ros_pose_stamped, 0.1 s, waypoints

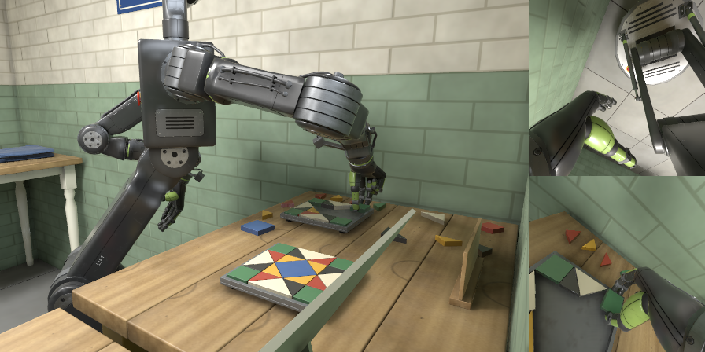R 474 -162 856, 0 0 -100, 77 64 0, 38, tips 15 20 125, 24 72 125, 6 72 126, -10 43 56, -22 42 51. L -63 192 755, -86 -22 -46, -39 -32 87, 96, tips 15 12 123, 21 -106 124, 4 -106 125, -13 -107 122, -28 -104 102. Base. Camera -24 -1025 1135, 25 94 -21, 97 -26 0
right_pose: {position: {x: 0.4744, y: -0.1620, z: 0.8560}, orientation: {x: 0.423, y: 0.906, z: 0.001, w: 0.000}}
right_gripper: {position: 0.0378}
right_thumb: {thumb_x: 0.0153, thumb_y: 0.0196, thumb_z: 0.1247}
right_index: {index_x: 0.0238, index_y: 0.0724, index_z: 0.1254}
right_middle: {middle_x: 0.0063, middle_y: 0.0723, middle_z: 0.1257}
right_ring: {ring_x: -0.0103, ring_y: 0.0430, ring_z: 0.0559}
right_little: {little_x: -0.0219, little_y: 0.0418, little_z: 0.0505}
left_pose: {position: {x: -0.0626, y: 0.1925, z: 0.7551}, orientation: {x: 0.727, y: -0.450, z: -0.362, w: 0.372}}
left_gripper: {position: 0.0960}
left_thumb: {thumb_x: 0.0150, thumb_y: 0.0120, thumb_z: 0.1231}
left_index: {index_x: 0.0211, index_y: -0.1057, index_z: 0.1242}
left_middle: {middle_x: 0.0040, middle_y: -0.1062, middle_z: 0.1253}
left_ring: {ring_x: -0.0125, ring_y: -0.1069, ring_z: 0.1215}
left_little: {little_x: -0.0281, little_y: -0.1044, little_z: 0.1022}
base: {forward: 0.0000, left: 0.0000, turn_left: 0.000}

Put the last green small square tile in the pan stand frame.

right_pose: {position: {x: 0.4742, y: -0.1628, z: 0.8561}, orientation: {x: 0.423, y: 0.906, z: 0.001, w: 0.001}}
right_gripper: {position: 0.0461}
right_thumb: {thumb_x: 0.0153, thumb_y: 0.0161, thumb_z: 0.1247}
right_index: {index_x: 0.0238, index_y: 0.0760, index_z: 0.1254}
right_middle: {middle_x: 0.0063, middle_y: 0.0770, middle_z: 0.1256}
right_ring: {ring_x: -0.0106, ring_y: 0.0425, ring_z: 0.0556}
right_little: {little_x: -0.0215, little_y: 0.0418, little_z: 0.0504}
left_pose: {position: {x: -0.0626, y: 0.1923, z: 0.7549}, orientation: {x: 0.728, y: -0.451, z: -0.359, w: 0.371}}
